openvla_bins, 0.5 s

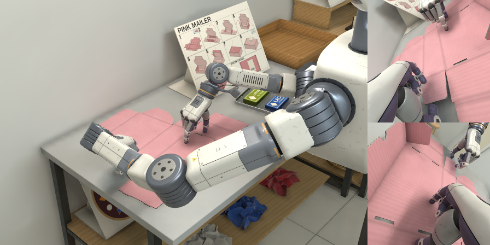R 42 43 1687, -2 83 55, -72 37 -58, 51, tips 11 1 124, 13 91 125, 6 44 73, -10 41 65, -21 39 59. L -175 131 1553, 6 76 65, -37 62 -69, 28, tips 17 -18 106, 16 -77 108, 6 -44 75, -10 -40 66, -21 -39 60. Base. Camera 967, 0 -84 -54

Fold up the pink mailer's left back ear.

128 128 128 128 128 128 137 128 128 128 128 128 128 128 128 128 128 128 128 128 128 128 151 88 141 128 128 128 77 128 129 128 128 128 128 128 128 128 128 128 128 128 128 128 128 128 128
